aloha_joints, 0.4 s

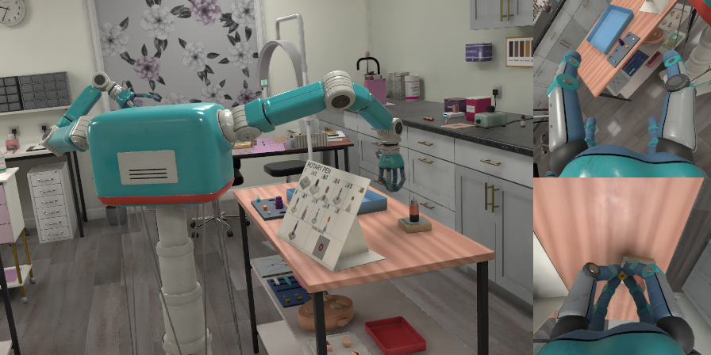R joints 54 110 -97 80 -58 54 -106, 246 -728 133, 1 0 -100, -26 -97 0, 8, tips 0 -10 121, 10 0 121, 0 11 121, -11 0 121. L joints 50 63 -5 113 -62 89 -101, 388 222 434, 9 -76 -64, -96 -23 14, 126, tips 0 73 123, 73 0 123, 0 -73 123, -73 0 123. Torso joints 532. Base. Camera -1762 -783 658, 95 24 -22, 22 -97 -9
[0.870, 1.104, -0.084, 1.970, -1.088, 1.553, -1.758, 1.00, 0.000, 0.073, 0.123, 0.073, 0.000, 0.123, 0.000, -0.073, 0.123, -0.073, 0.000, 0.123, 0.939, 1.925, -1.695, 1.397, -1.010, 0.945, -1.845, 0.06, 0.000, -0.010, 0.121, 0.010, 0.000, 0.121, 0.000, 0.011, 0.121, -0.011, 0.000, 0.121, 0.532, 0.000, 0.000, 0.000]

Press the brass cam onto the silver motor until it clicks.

[0.870, 1.104, -0.084, 1.969, -1.088, 1.553, -1.759, 1.00, 0.000, 0.073, 0.123, 0.073, 0.000, 0.123, 0.000, -0.073, 0.123, -0.073, 0.000, 0.123, 0.841, 1.878, -1.753, 1.114, -0.767, 0.982, -2.140, 0.00, 0.000, 0.017, 0.099, -0.026, 0.000, 0.085, 0.000, -0.026, 0.085, 0.026, 0.000, 0.087, 0.532, 0.000, 0.000, 0.000]
